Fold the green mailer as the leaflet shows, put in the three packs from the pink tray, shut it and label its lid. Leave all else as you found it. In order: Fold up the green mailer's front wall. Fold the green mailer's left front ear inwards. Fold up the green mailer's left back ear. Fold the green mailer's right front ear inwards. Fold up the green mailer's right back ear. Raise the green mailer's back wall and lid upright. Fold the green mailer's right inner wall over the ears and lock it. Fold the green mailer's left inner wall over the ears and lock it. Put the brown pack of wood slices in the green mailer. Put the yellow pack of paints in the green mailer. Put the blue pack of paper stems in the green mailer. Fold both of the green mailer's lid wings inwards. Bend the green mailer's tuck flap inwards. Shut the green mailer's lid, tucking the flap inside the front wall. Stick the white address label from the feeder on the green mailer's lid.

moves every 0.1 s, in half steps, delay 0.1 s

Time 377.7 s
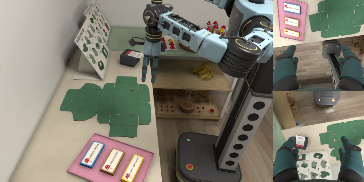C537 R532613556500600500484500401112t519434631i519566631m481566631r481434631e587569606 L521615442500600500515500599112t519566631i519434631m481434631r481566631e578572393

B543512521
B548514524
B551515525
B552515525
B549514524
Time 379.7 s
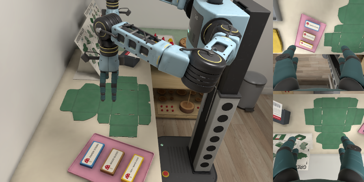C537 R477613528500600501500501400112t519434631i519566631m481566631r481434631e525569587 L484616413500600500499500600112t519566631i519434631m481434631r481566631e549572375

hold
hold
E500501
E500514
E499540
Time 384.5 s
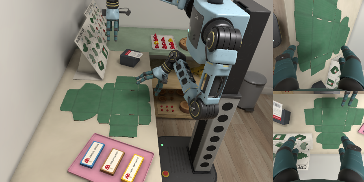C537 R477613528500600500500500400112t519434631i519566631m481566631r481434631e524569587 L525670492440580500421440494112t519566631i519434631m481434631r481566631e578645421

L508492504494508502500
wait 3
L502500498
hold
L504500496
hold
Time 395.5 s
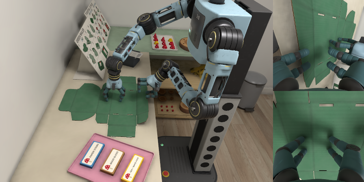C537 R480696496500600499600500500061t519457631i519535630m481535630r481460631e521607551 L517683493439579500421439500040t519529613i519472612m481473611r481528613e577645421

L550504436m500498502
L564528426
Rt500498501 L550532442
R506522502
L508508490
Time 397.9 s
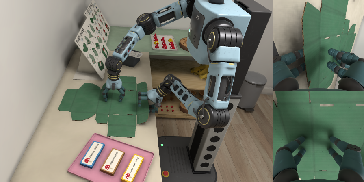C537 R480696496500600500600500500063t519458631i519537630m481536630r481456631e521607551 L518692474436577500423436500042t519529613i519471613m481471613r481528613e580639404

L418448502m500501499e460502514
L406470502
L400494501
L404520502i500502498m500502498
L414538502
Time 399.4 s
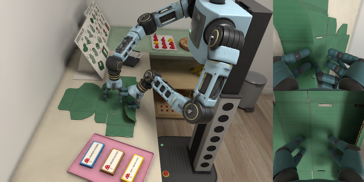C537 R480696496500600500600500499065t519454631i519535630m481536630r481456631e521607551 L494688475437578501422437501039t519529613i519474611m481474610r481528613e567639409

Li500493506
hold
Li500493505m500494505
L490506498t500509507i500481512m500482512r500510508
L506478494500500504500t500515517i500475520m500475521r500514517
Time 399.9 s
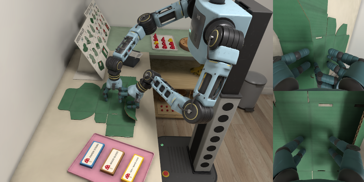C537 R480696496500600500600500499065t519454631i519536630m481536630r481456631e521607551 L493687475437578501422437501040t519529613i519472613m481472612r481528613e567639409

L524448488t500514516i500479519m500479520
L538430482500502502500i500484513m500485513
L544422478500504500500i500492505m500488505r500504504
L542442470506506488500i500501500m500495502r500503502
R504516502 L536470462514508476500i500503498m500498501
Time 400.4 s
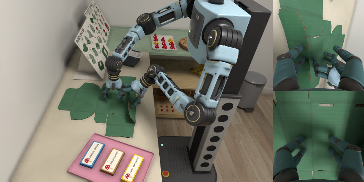C537 R480696496500600500600500499066t519456631i519538630m481538630r481456631e521607551 L498676472437577502423437501077t519545631i519451634m481452634r481543630e569637404

R496498504500502500500 L528494456520508466500i500505497m500501499e516466440
R498480502500504500500 L526504452522508460500i500504497m500504497e514460440
R528478496 L526508452522508458500m500504497e512458442
R566482486498502500500t500499500i500503500m500504500r500499500 L528506452522510458500
R598496483e500494534 L530506454524510460500i500499500
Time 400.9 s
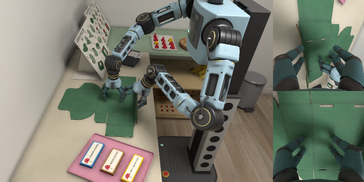C537 R480694496500600500600500498071t519456631i519543631m481543631r481456631e521606553 L505674464456588515411455499073t519545631i519456631m481454633r481545631e572631392

R606502481e502498526 L528506452524510460500i500499501
R596504486 L526508452524508460500
R580502492 L524508452522508458500
R570502498 L524508452522508458500
R556500506 L522506458520508462500
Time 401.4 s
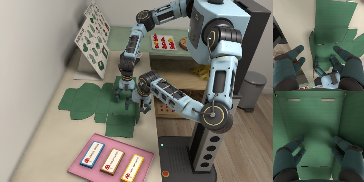C537 R499694493499600500600501498073t519455631i519545631m481545631r481455631e521605559 L511676454484593533402483500073t519545631i519455631m481455632r481545631e573620381

R516500534 L516504470516506474500
R478502556
R466510554
R478518532
R494524512
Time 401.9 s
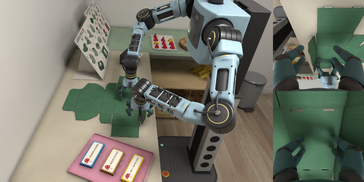C537 R501694499500600500600500497073t519455631i519545631m481545631r481455631e522605565 L514676448501590543400500503073t519545631i519455631m481454632r481545631e573616379

R500522502
R502518502
R502518502
Rt500499500
hold
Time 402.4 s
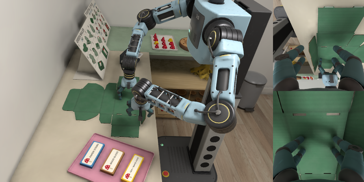C537 R500696500500600500600500498073t519456631i519545631m481545631r481455631e522606565 L514676448501590543400500503073t519545631i519455631m481454632r481545631e573616379

hold
Ri500500501 L500504502
L502532502500498500500
Rt500498500 L500566502
Rm500499501 L494590502
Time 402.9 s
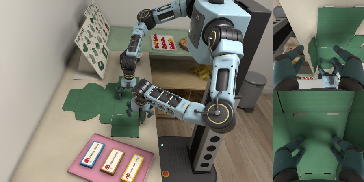C537 R500696500500600500600500498073t519456631i519545631m481545631r481455631e522606565 L514679449501590543400500503073t519545631i519455631m481454632r481545631e573617379

L480594502
Rr500499501 L458568504
L438536510
L420510520
Rt499498501i500501501 L418502536498498500500
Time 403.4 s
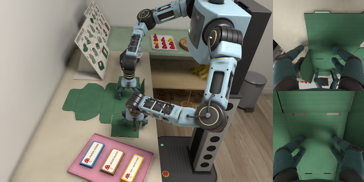C537 R500696500500600500600500498073t519455631i519545631m481545631r481455631e522606565 L507693449501590543400500502073t519545631i519455631m481454631r481545631e570624386

L440500564m500502499
L468500594m500503500
L497500620m500504500
L511500628e480536566
Rr500498500 L513500598
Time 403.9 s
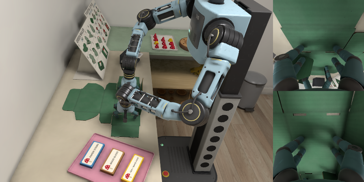C537 R500695500500600500600500497073t518455631i519545631m481545631r481455631e522606565 L498693465501591542400500502074t519545631i519455631m481456631r481545631e560630397

Rt500498500 L508498548
L498494474
L490490416t500497496i500504494m500503493r500495494
Rm500499500 L481484380t500487486i500514483m500514482r500485483
Rt500497500 L473478372t500486487i500513489m500511489r500487489
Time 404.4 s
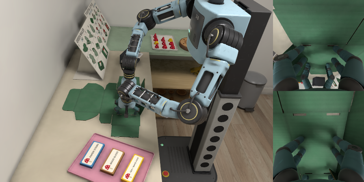C537 R500695500500600500600500497073t518455631i519545631m481545631r481455631e522606565 L499692466501591542400500502068t519542629i519458629m481460628r481542628e559632401

L469476390502494496500t500495499i500508499m500506499r500492499
Ri500501500r500498499 L468480416502486490500t500493497i500514495m500513496r500486495
L472488452504474484500t500498494i500501494m500502494r500499494
L474492480504466478500t500500494i500498494m500498494r500502494
Rt500498500r500501500 L476496498504462474500t500502497i500494498m500494498r500506498
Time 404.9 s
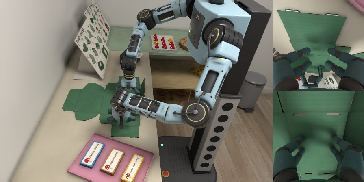C537 R500696500500600500600500497073t518455631i519545631m481545631r481454631e522606565 L493689447502590544400506493040t519529616i519473617m481474616r481527617e560626392

Ri500502500 L476496504504460474500t500495497i500507496m500506496r500493496
L476498506504460474500t500499499i500500499m500499500r500500499
Rm500499500 L476498506506458474500t500497498i500506497m500506497r500494497
L476498506506458474500t500501499i500498499m500498499r500502499
Rt500497500 L476498506506458474500r500502499
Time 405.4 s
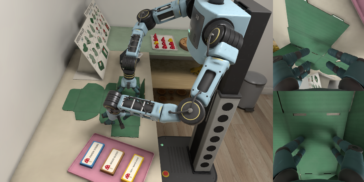C537 R500696500500600500600500498074t519455631i519545631m481545631r481455631e522606565 L488688448505587549409525465037t519527613i519474614m481474613r481526613e556627395

L476498506504460474500
L476498506504460474500t500501500
Ri500501501 L476496504504460474500
L478498504506460474500
Rm500499501 L476498504506458474500
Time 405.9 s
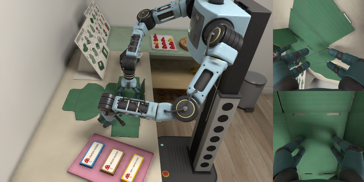C537 R500696500500600500600500498074t519455631i519545631m481545631r481454631e522606565 L483687449507584554429542443041t519529613i519472613m481472613r481529613e552628400

Rr500501501 L476498506506458474500
L476498506506458474500
L478496504504460474500
L478496504506460476500
L478498504506460476500
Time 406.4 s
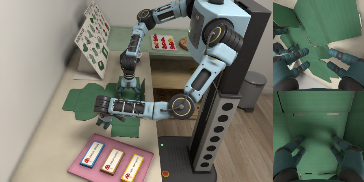C537 R500696500500600500600500498074t519455631i519545631m481545631r481455631e522606565 L478687450506580559458556428041t519529613i519471613m481472613r481529613e549628403

L478498504506458474500
Rm500498500 L476500506504460474500
L478510506504462476500
L480520504504468480500
L488520504504478486500
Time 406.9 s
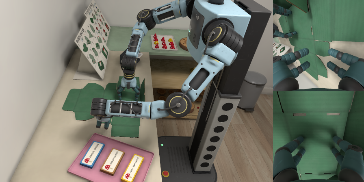C537 R500696500500600500600500498074t519455631i519545631m481545631r481455631e522606565 L473687450502577563490563423041t519529613i519471613m481472613r481529613e546628406

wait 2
Rr500502500
Rt500499500
hold
L500506504
Rt500499501 L500520508
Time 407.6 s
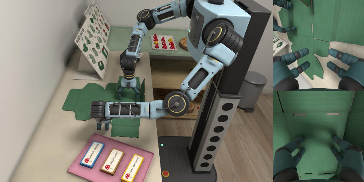C537 R500696500500600500600500498074t519454631i519545631m481545631r481455631e522606565 L472689451501576565499565424041t519529613i519471613m481472613r481529613e545628408

Ri500501501 L498532514
L498540516
L498534518
L498522520
L500510522
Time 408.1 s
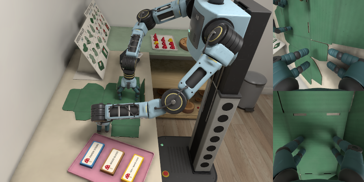C537 R500696500500600501600500498074t519454631i519545631m481545631r481456631e522606565 L472695453501576565499565424041t519529613i519471613m481472613r481529613e543629412

L500504522
L502502518
Rr500500501
Rt500500499 L502500514t500501501r500501501
L502496514
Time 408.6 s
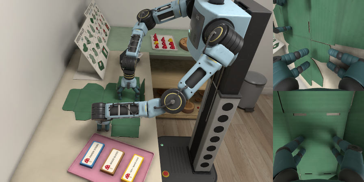C537 R500696500500600501600500498074t519454631i519545631m481545631r481456631e522606565 L472696455501577564499564423041t519528613i519471613m481472613r481528613e543629413

Rm500497501 L502490514
L502484514
L502478516
Rr500499500 L504472520t500499499r500499499
L504466526
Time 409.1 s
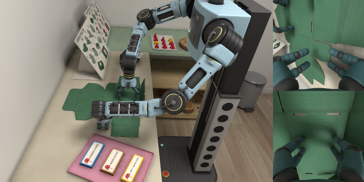C537 R500696500500600500600500497075t519454631i519546631m481545631r481456631e522606565 L472693455501577564498564423042t519530614i519471613m481472613r481530614e544629412

L504460532t500498499r500498499
L504456542t500498499r500498499
Rt500501501r500499501 L504458554r500499499
Ri500499500m500498500r500498501 L504462546
L504470518
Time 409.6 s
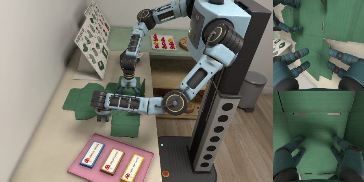C537 R500696501500600500600500497075t519454631i519546631m481545631r481456631e522606565 L472684461501577563498563423039t519527611i519471613m481472613r481527612e545629411

Rm500498500 L502492480t500501501
L500520448502500500500t500501501r500501501
L498552442r500501501
L498578460
Rt500502500 L500576492
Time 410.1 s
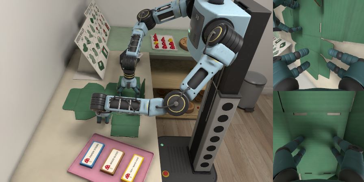C537 R500696501500600500600500497075t519454631i519546631m481545631r481455631e522606565 L472686456502576565498565424040t519528613i519471613m481472613r481528613e545629409

L500550528
Ri500498500 L502514542
L502482542
Ri500498501r500497500 L502462538
L502448546
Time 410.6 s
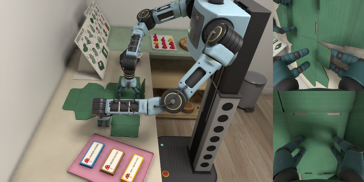C537 R500696501500600499600500497075t519454631i519546631m481545631r481456631e522606565 L472692460501577564498564423041t519528613i519471613m481472613r481529613e544630414

Ri500497501 L502448560
L502458576
L502478584
Rt500503500i500497501r500497500 L502502588
L502526582
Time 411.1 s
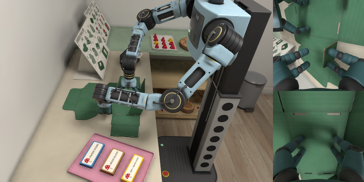C537 R500696501500600500600500497075t519454631i519546631m481545631r481456631e522606565 L472684474501577564498564423041t519529613i519471613m481472613r481529613e544631416

Rt500503501 L502548574
Ri500496501r500496500 L502550554
L502536532
hold
Rr500501500
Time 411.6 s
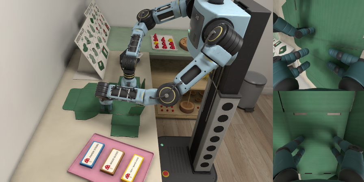C537 R500696501500600500600500498075t519455631i519546631m481545631r481453631e522606565 L473692486502577564498564423041t519528613i519471613m481472613r481529613e542631425

Rr500502500
Ri500495501
R504510500t499503501r500502500 L502494496t500508506i500491507m500490507r500510507
R504472502m500498501 L510460478494500500500t500515516i500483518m500483518r500520520
R504426506e490458528 L522424458488500500500t500516517r500520520
R504388512496500500500t500502500i500498500m500500501e488438546 L534400442482500500500t500508512i500491510r500515514
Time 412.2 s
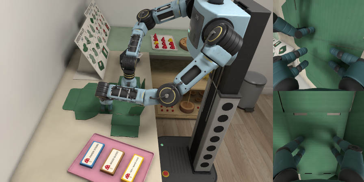C537 R500695501500600500600500498072t518455632i519544632m481544631r481454631e522606565 L473690485501577564498564423056t519536620i519464621m481463621r481535621e542632424

R510380522492498500500t501499499i500502499m500501499 L542398442478500500500t500503505r500505506
R522410546478498500500t501498499 L550420456470500500500t500500501r500499501
R530444572464498500500m500501499 L550446472460500500500r500496498
R536470592454500500500i500502500 L552466484452502500500t500500499r500496496
R539480600450500500500t500499500i500501500 L550474488450500500500r500498497
